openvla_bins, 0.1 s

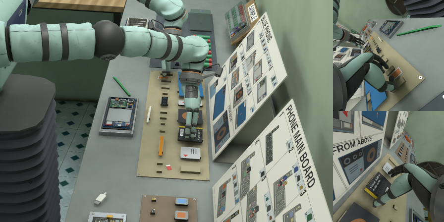R 68 41 1519, -6 86 51, -8 51 -86, 80, tips 13 -7 104, 18 85 105, 3 86 105. L -4 -121 1819, -6 86 51, 7 -51 86, 14, tips 14 -21 91, 14 -58 91, 5 -37 62. Base. Camera 853, 5 -86 -52

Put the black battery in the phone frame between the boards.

128 128 128 128 128 128 254 128 128 128 128 128 128 128 128 128 128 128 128 128 128 128 43 128 128 128 128 128 128 128 128 128 128 128 128
